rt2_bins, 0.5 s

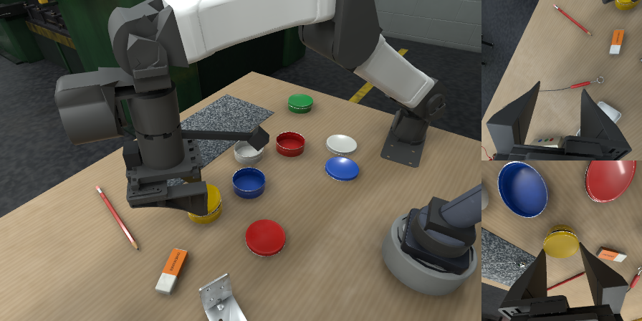R 322 82 888, 5 5 -100, -71 70 0, 62. L 334 347 987, 47 -28 -84, -88 -25 -41, 75. Camera 96 298 1230, 41 -62 -67, -85 -52 -4

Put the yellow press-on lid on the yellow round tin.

0 125 125 125 137 118 128 79 128 128 128 128 128 128 0
